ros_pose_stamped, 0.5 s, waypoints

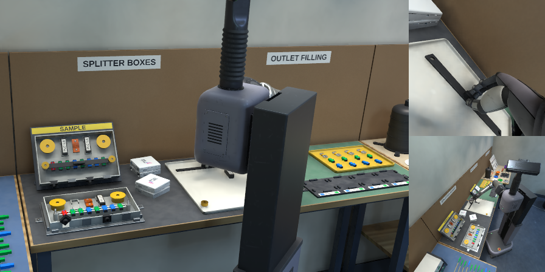R 332 -456 22, 0 0 -100, 78 -63 0, 6, tips 13 28 105, 20 47 106, 5 47 106, -8 34 55. Base. Camera -512 1246 857, 42 -83 -36, -88 -47 6
pose: {position: {x: 0.3316, y: -0.4556, z: 0.0215}, orientation: {x: 0.903, y: 0.429, z: 0.000, w: 0.000}}
gripper: {position: 0.0061}
thumb: {thumb_x: 0.0128, thumb_y: 0.0284, thumb_z: 0.1047}
index: {index_x: 0.0198, index_y: 0.0471, index_z: 0.1056}
middle: {middle_x: 0.0055, middle_y: 0.0471, middle_z: 0.1062}
ring: {ring_x: -0.0083, ring_y: 0.0339, ring_z: 0.0553}
base: {forward: 0.0000, left: 0.0000, turn_left: 0.000}

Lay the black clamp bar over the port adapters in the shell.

pose: {position: {x: 0.3474, y: -0.4149, z: 0.1119}, orientation: {x: 0.903, y: 0.429, z: 0.000, w: 0.000}}
gripper: {position: 0.0000}
thumb: {thumb_x: 0.0141, thumb_y: 0.0421, thumb_z: 0.0995}
index: {index_x: 0.0190, index_y: 0.0411, index_z: 0.1035}
middle: {middle_x: 0.0046, middle_y: 0.0395, middle_z: 0.1024}
ring: {ring_x: -0.0083, ring_y: 0.0339, ring_z: 0.0523}
base: {forward: 0.0000, left: 0.0001, turn_left: 0.000}
